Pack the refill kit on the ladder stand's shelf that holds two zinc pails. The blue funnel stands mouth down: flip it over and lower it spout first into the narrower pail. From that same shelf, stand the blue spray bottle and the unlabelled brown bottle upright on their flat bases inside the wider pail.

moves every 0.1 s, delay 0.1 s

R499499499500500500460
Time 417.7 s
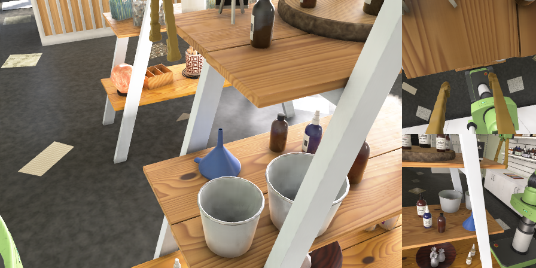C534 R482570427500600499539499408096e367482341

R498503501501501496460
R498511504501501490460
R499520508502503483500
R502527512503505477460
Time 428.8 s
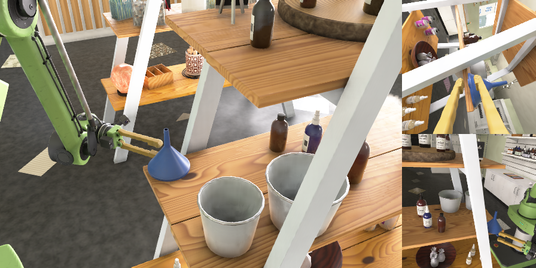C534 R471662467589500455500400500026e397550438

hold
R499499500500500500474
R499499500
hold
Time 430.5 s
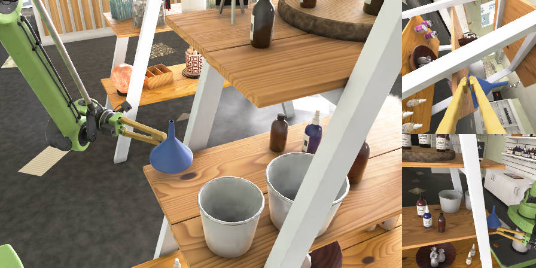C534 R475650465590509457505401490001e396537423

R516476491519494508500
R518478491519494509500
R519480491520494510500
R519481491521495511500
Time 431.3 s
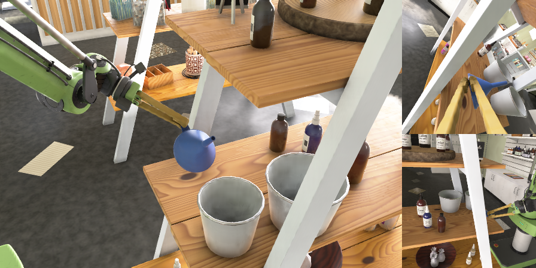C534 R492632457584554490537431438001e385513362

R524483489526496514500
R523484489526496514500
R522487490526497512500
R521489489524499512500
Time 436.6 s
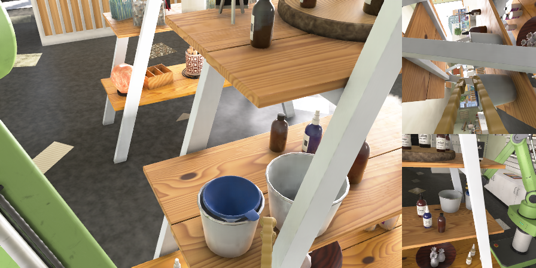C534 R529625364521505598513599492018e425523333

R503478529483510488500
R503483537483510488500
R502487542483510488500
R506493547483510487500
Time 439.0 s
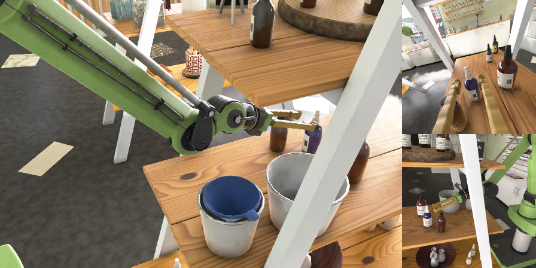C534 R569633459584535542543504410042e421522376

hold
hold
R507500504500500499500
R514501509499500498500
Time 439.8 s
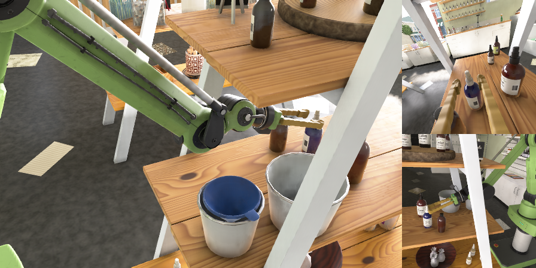C534 R577635463584535541543501410042e429526380

R506500503
hold
hold
R499498500500501499466
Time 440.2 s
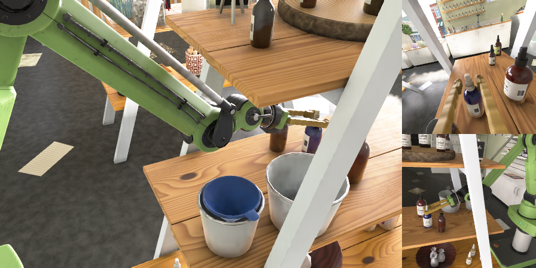C534 R580635465584534541543501410034e430527381

hold
R499498500500500500500
hold
hold
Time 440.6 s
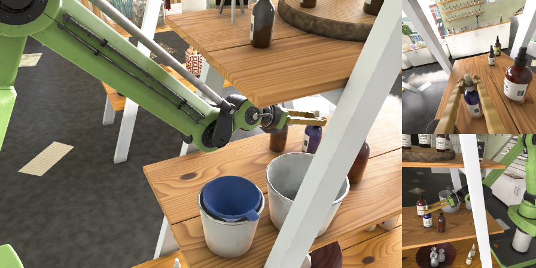C534 R580635465585534540543500410015e430527381

hold
hold
hold
R498488498501500497500
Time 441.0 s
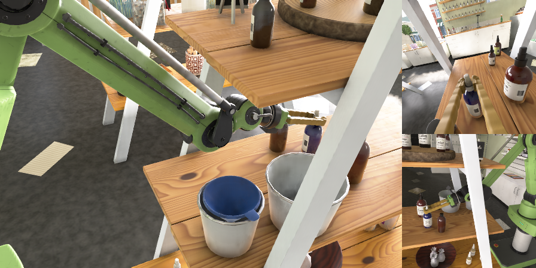C534 R580635465585534541543500410013e430527381

R497477496501501495500
R494468488500502493500
R491465480498504492500
R487462472496505491500
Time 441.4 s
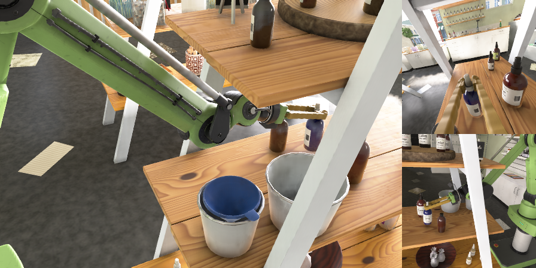C534 R579628463587529540542498409013e426525379

R486462468495506492500
R485464465495507492500
R485465462495509492500
R484467460495510492500
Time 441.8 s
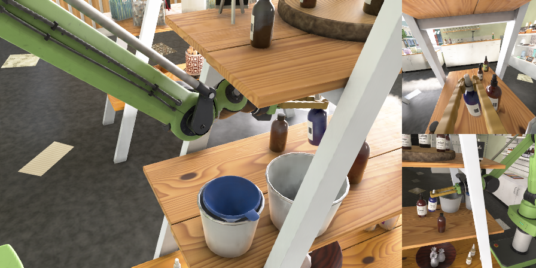C534 R573611448593521529532486406013e410518369

R484470458495511493500
R485476458496512495500
R486483460497513497500
R488492463498513499500
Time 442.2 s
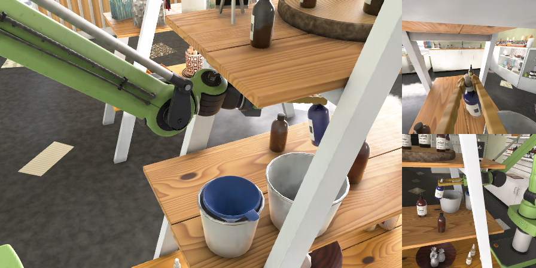C534 R567601432598516515518478404013e400515363

R489499466499512500500
R493505474501510502500
R495507481502508503500
R498504490
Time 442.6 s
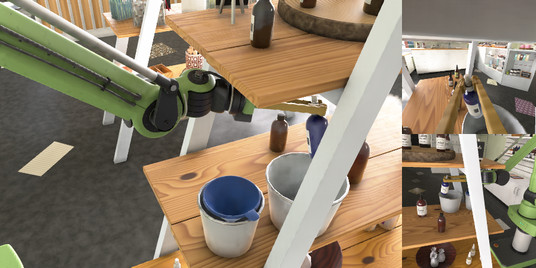C534 R563601418599516498502477403013e395514360

R499501497
hold
hold
R498509493503503502500
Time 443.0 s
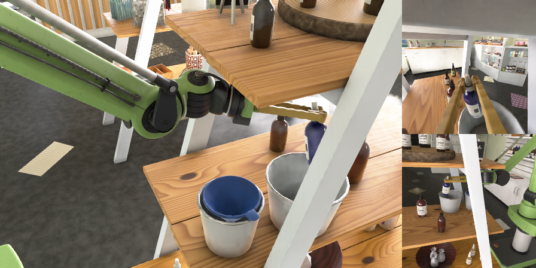C534 R563602416598518496500478402013e396514360

R498521486506507505500
R500531483509509507500
R501537483511510508500
R502539486511510508500
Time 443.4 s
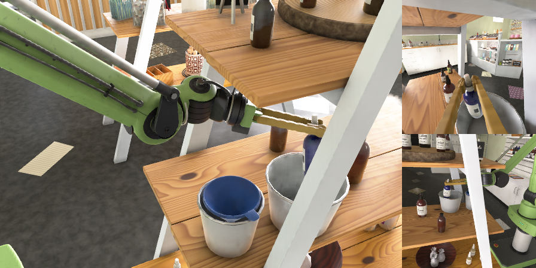C534 R562612411596525489492488401013e401515363

R502538489510509506500
R502534493507506504500
R501530496504503502500
R500522498
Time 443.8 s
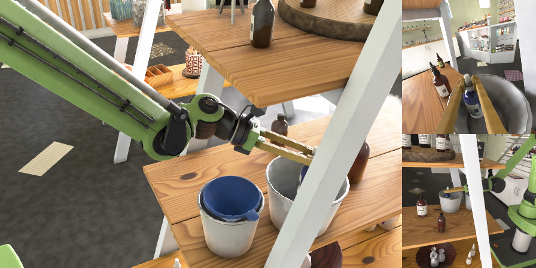C534 R564628407593533483482499402013e411518368

R499515499501500501516
R499507500
R499501500
hold
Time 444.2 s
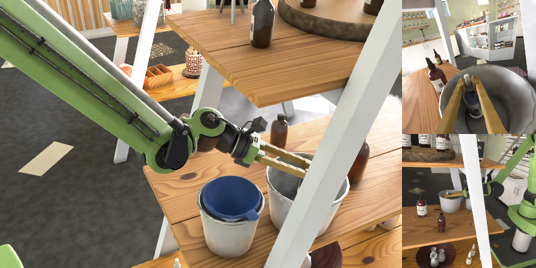C534 R564634407593534483482500402018e414519370

hold
hold
hold
hold
R491488501
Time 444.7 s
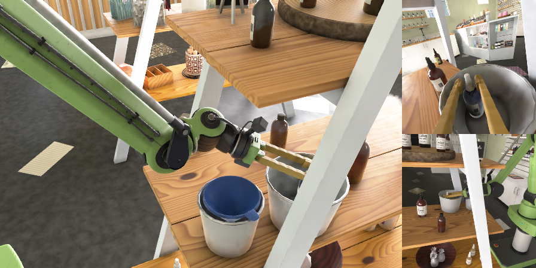C534 R564634407592534483482500402029e414519370

R484478504500500500513
R478474512499496501500
R479478524499492502500
R477483536499488503500
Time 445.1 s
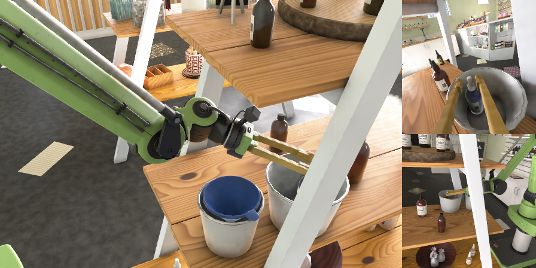C534 R558627411592535486485499401038e403515365

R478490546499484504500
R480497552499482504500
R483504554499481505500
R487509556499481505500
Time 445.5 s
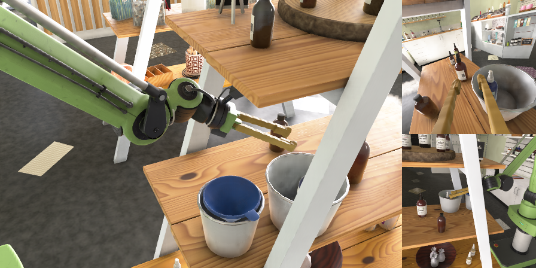C534 R550624427592540502504497400042e397514363

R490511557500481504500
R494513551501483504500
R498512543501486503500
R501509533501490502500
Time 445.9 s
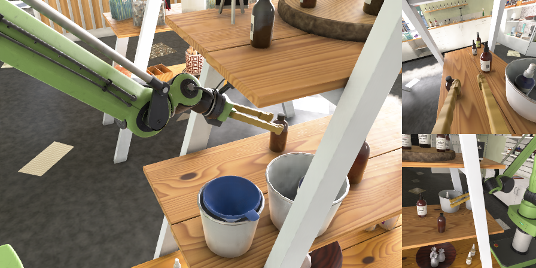C534 R546629450585546524528498404042e401515367

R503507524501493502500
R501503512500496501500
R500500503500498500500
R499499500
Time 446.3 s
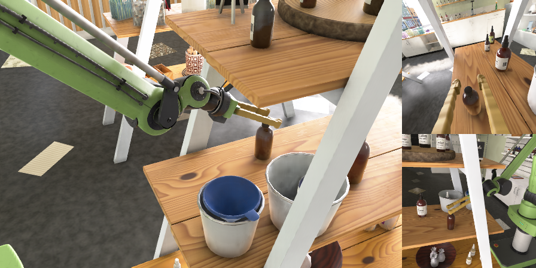C534 R547632461581548533538499408042e405517371

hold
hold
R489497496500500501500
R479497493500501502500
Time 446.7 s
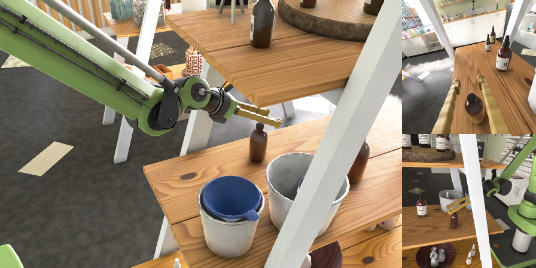C534 R547632461581548533539499408042e405517371

R473498491499501503500
R477503493499501504500
R492506498499501503500
R508508505500501502491
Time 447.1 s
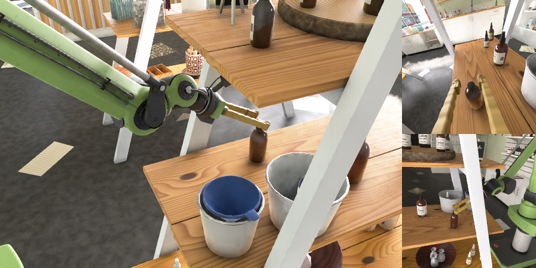C534 R538633457579552532537500407042e399515367

R517508508
R513503506500500501500
R508501503
hold
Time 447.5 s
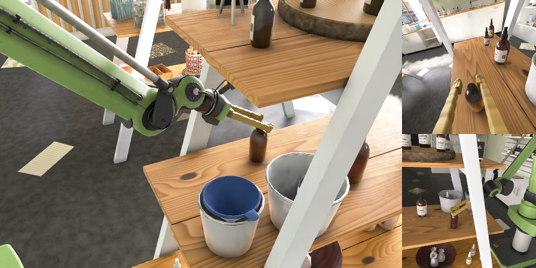C534 R544636460579553531537500407033e405517371

hold
R499498500500500500466
hold
hold
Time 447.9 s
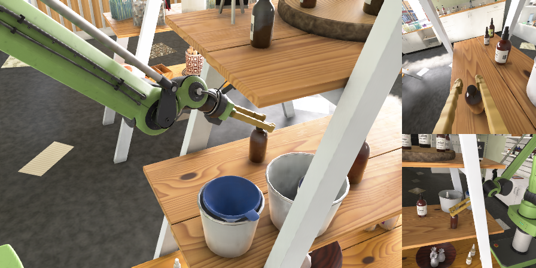C534 R544636460578553531537500407026e405517371

R499499500
hold
hold
hold
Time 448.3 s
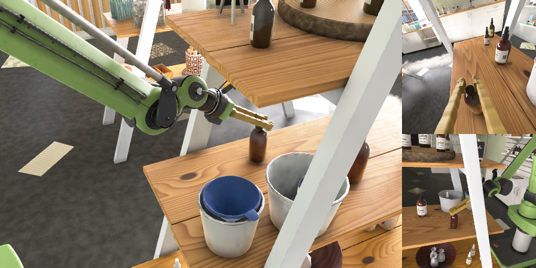C534 R544636460578553531537501407016e405517371

hold
R499488499501501497500
R499476495501501494500
R496465486501502492500
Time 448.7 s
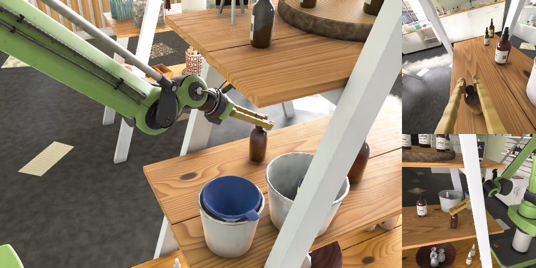C534 R544634460579552531537500407015e404517370

R495460476500504491500
R493457467500507490500
R493457462499508489500
R494461461499509490500
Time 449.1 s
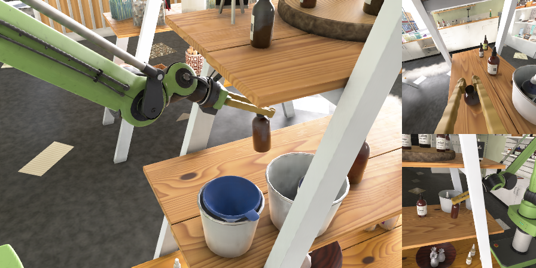C534 R542617449587541526530496405015e389513358

R496466461499509492500
R498470461499510493500
R498474459498511494500
R500481458498512495500
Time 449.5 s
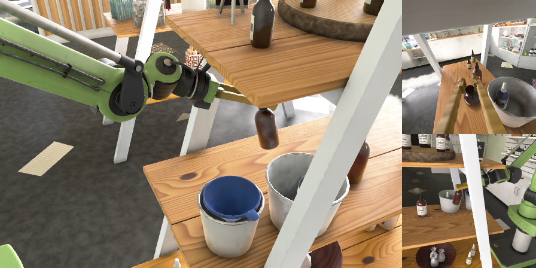C534 R541603433594532513517491402015e379512350

R502487456499514497500
R504495459500514498500
R505502465500512500500
R505506473500510501500
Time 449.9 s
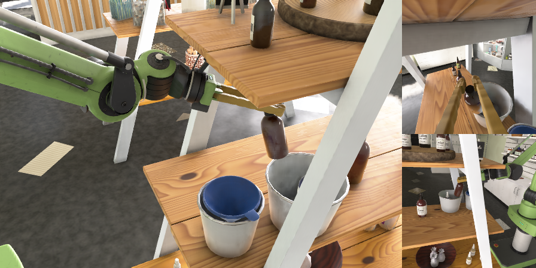C534 R541599417596529498501490401015e376513348

R503507480500508501500
R501504489500505501500
hold
hold
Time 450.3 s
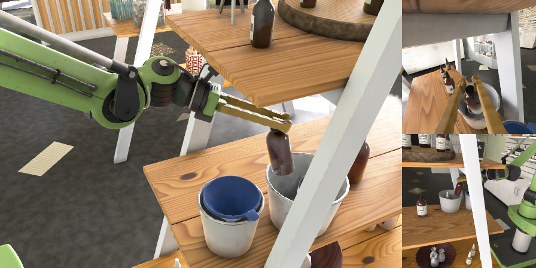C534 R543602408594530487490490401015e378513349

hold
hold
R503506491502504501500
R507515482503508503500
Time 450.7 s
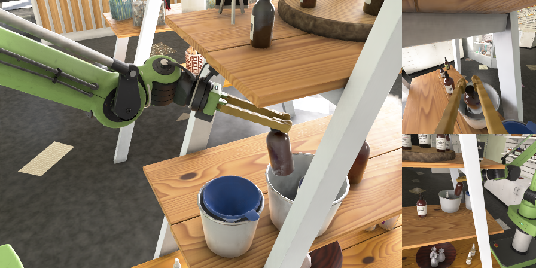C534 R543603407594531486488491401015e378512350

R511523477504512505500
R512526476505514507500
R514529480506515508500
R513529485507514509500
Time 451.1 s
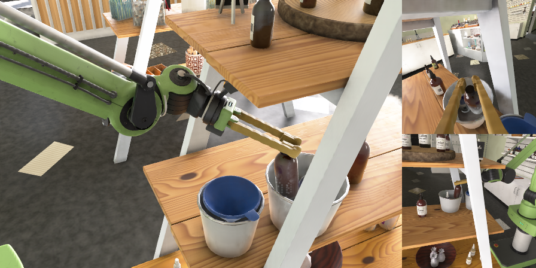C534 R549614398587540472471496404015e389513356

R513530490507513509500
R511530493506511508500
R507529497504508506500
R503526498502504504500
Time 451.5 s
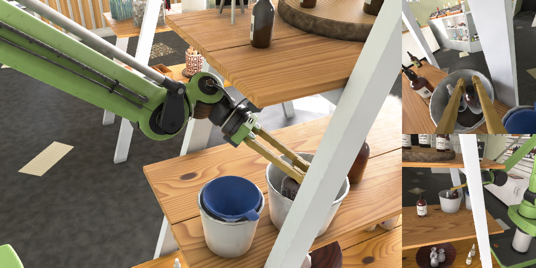C534 R554626395578551463457500410015e399514361

R500520499
R499514499501500500514
R498506500
R499501500500500500500
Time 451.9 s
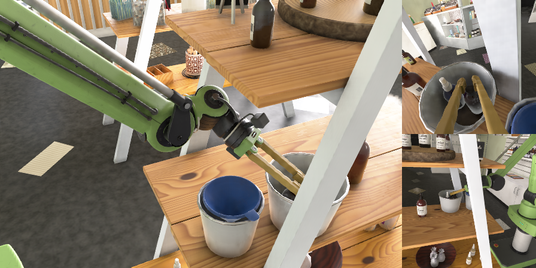C534 R554634394576553462455501411016e406516365

hold
hold
hold
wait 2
R493489502
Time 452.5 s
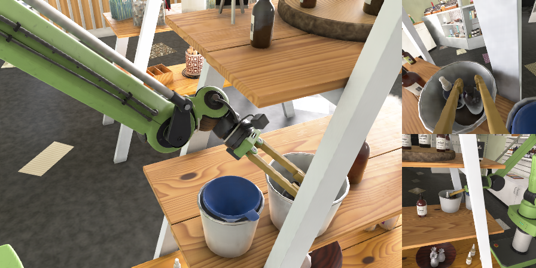C534 R554635395576553462455500411030e406516366

R486480505
R478474506499500498500
R473474505498500496540
R465472503497500494540
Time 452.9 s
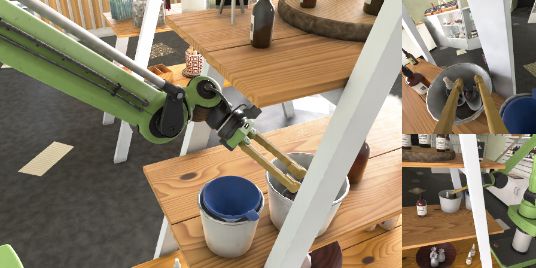C534 R548627397577551462455500411030e396514361

R461473501496500492540
R462475501496500491540
R466479500497500492540
R472484499497500494540
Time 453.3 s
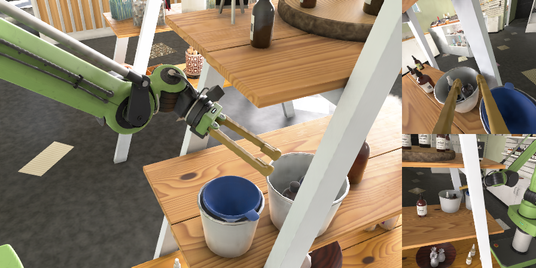C534 R532616398582541459455501411047e383513353

R479488499498500495540
R489493499498500497536
hold
R499499500500501500500
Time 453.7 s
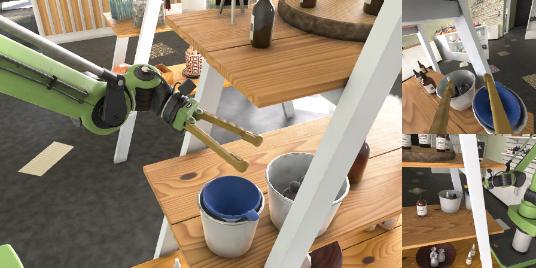C534 R525613398584535459456501410078e380512351

hold
hold
hold
hold
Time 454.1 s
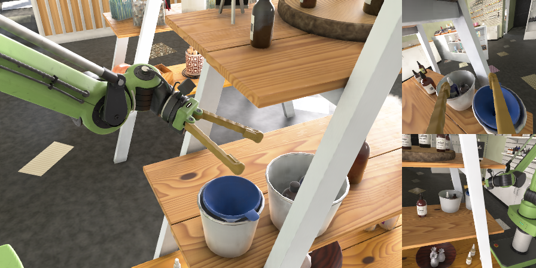C534 R525613398584535458455501411096e380512351

hold
hold
hold
hold
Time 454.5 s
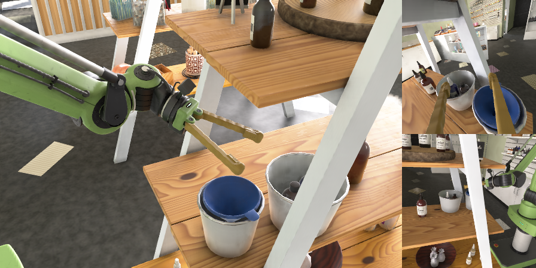C534 R525613398584535458455501411096e380512351

hold
hold
hold
hold
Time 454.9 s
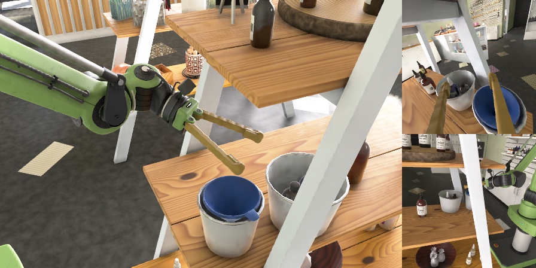C534 R525613398584535458455501411096e380512351

done
